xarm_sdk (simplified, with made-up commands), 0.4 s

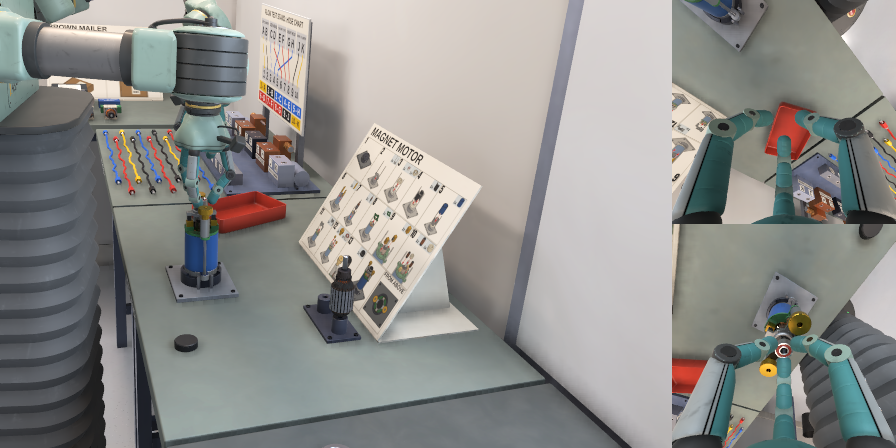R 396 -25 970, 0 -1 -100, -99 -16 0, 18, tips 0 -17 147, 15 9 147, -15 9 146. L 403 181 1001, 0 0 -100, -99 14 0, 30, tips 0 23 146, 20 -12 146, -20 -11 146. Base. Camera 391 -1198 1378, 19 91 -36, 98 -18 8
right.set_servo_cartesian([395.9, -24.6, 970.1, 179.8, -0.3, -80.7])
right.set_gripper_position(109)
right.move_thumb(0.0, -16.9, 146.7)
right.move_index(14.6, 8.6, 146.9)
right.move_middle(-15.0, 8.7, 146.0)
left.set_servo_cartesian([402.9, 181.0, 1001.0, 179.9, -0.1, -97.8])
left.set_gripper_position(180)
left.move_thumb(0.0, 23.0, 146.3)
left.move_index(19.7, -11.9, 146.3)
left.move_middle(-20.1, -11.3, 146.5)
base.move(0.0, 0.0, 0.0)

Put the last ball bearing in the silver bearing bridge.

right.set_servo_cartesian([395.8, -22.7, 966.8, 179.8, 0.2, -81.0])
right.set_gripper_position(18)
right.move_thumb(0.0, -13.2, 145.3)
right.move_index(10.4, 6.5, 145.3)
right.move_middle(-12.0, 5.8, 144.3)
left.set_servo_cartesian([402.9, 180.7, 1001.2, 179.9, 0.0, -97.8])
left.set_gripper_position(179)
left.move_thumb(0.0, 23.5, 146.0)
left.move_index(19.8, -11.6, 146.1)
left.move_middle(-19.8, -11.4, 146.2)
